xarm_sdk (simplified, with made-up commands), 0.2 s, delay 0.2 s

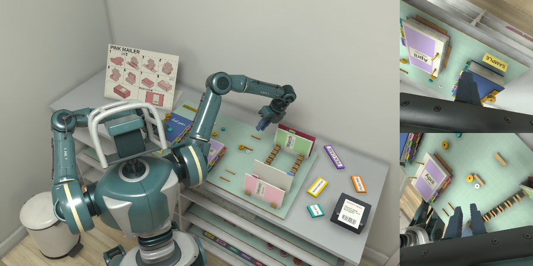R 142 -616 193, 21 34 -92, -1 -94 -35, 16. L 332 -222 146, 9 -41 -91, 76 62 -20, 0. Base. Camera -722 157 1233, 64 -34 -69, -47 -88 1
right.set_servo_cartesian([141.9, -616.4, 193.0, -158.8, -11.0, -4.9])
right.set_gripper_position(126)
left.set_servo_cartesian([331.6, -222.0, 146.3, -167.5, 21.7, 133.6])
left.set_gripper_position(0)
base.move(0.0, 0.0, 0.0)

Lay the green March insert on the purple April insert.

right.set_servo_cartesian([120.2, -679.2, 199.7, -169.0, -7.7, 10.9])
left.set_servo_cartesian([331.8, -222.1, 146.7, -167.5, 21.7, 133.6])
base.move(-0.1, 0.1, 0.0)
